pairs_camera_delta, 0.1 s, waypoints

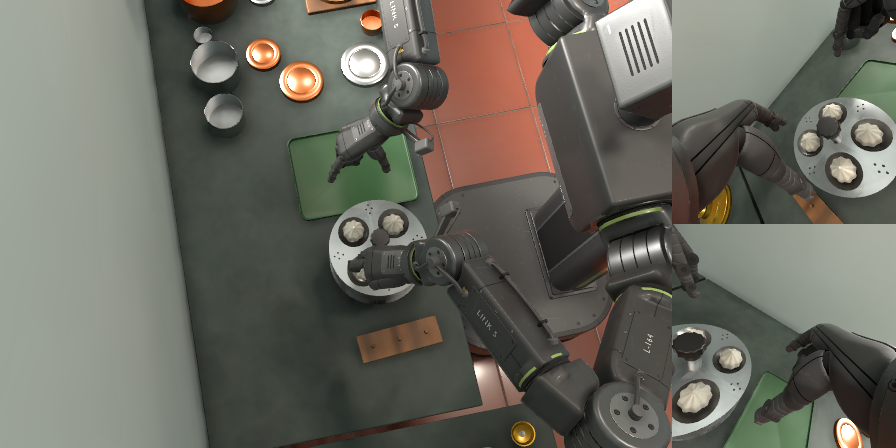R 37 -84 1273, 5 51 86, -98 19 -6, 56, tips 12 -7 104, 12 86 105, 6 36 62, -9 34 55, -18 33 50. L 80 66 1211, 9 22 97, 99 5 -10, 80, tips 13 7 104, 20 -85 106, 5 -86 105, -8 -34 56, -18 -33 50. Base. Camera 1402, 0 -27 -96

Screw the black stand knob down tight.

R: position x=+0 y=+0 z=+0 rotation rx=+0.1 ry=+0.1 rz=-0.8 grip=+1 thumb thumb_x=+0 thumb_y=+0 thumb_z=+0 index index_x=+0 index_y=+0 index_z=+0 middle middle_x=+0 middle_y=+0 middle_z=+0 ring ring_x=+0 ring_y=+0 ring_z=-1 little little_x=+1 little_y=+0 little_z=+0 | L: position x=+0 y=+55 z=+2 rotation rx=+9.8 ry=-8.9 rz=-12.6 grip=-1 thumb thumb_x=+0 thumb_y=+0 thumb_z=+0 index index_x=+0 index_y=-1 index_z=+0 middle middle_x=+0 middle_y=+0 middle_z=+0 ring ring_x=+0 ring_y=+0 ring_z=+0 little little_x=+1 little_y=+0 little_z=-2 | base forward=+0 left=+0 turn_left=+0.0
